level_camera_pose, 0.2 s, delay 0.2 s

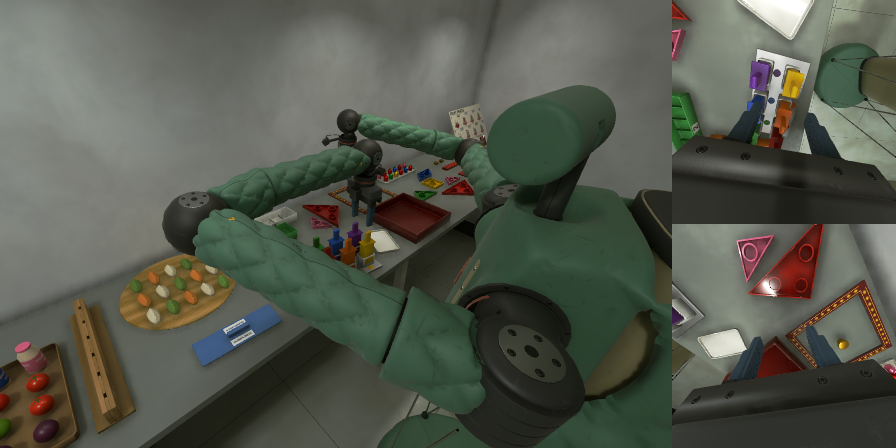R 51 514 1191, 0 100 0, -29 0 96, 60. L 93 519 857, 0 100 1, 59 0 -81, 60. Base. Camera 1515, 1 54 84, 100 -2 0
R513628548500600500471500596060 L523630464500600501559500419060 B500500500

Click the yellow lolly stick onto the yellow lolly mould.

L506617463500600500559500419060
